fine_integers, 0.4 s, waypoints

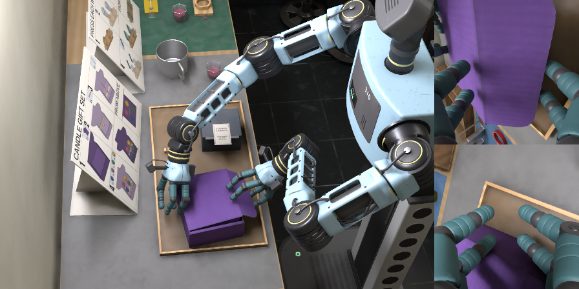R 609 37 76, 23 60 -77, 33 -79 -52, 24, tips 19 -20 131, 19 20 131, -19 20 131, -19 -20 131. L 405 25 81, 71 11 -69, -68 -10 -72, 75, tips 19 46 131, 19 -45 131, -19 -46 131, -19 46 131. Base. Camera 658 1068 1663, -10 -61 -79, -99 13 2
60887,3700,7569,-24744,-3371,-4293,2414,1861,-2018,13071,1857,2016,13111,-1857,1994,13097,-1857,-2018,13063,40456,2501,8097,-18555,15904,-6753,7524,1880,4595,13135,1857,-4548,13127,-1857,-4596,13138,-1857,4583,13144,0,0,0

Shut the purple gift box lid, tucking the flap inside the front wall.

60849,3709,7568,-24736,-3355,-4308,2415,1861,-2020,13068,1857,2020,13106,-1857,1994,13096,-1857,-2010,13153,42101,2747,10691,-19161,16466,-6199,7561,1878,4611,13134,1857,-4577,13125,-1857,-4638,13136,-1857,4614,13142,5,6,0
